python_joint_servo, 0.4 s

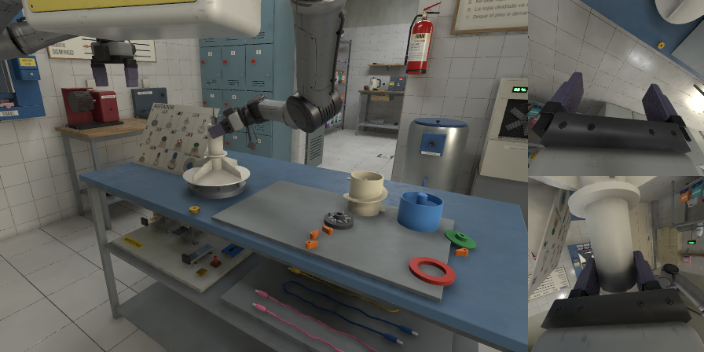R joints 38 1 -52 62 90 -63 102, 495 144 212, -21 87 -45, -97 -24 0, 51. L joints 1 64 -4 144 72 -109 52, 289 344 375, 0 0 -100, 0 -100 0, 94. Torso joints 508. Base. Camera -438 -314 404, 90 27 -33, 29 -96 1
right.servo_j([0.658, 0.018, -0.899, 1.087, 1.568, -1.094, 1.779])
right.gripper.move(0.051)
left.servo_j([0.017, 1.122, -0.069, 2.510, 1.257, -1.900, 0.907])
left.gripper.move(0.094)
torso.move(0.508)
base.move(0.000, 0.000, 0.000)

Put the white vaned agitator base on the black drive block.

right.servo_j([0.658, 0.019, -0.899, 1.090, 1.567, -1.093, 1.778])
right.gripper.move(0.072)
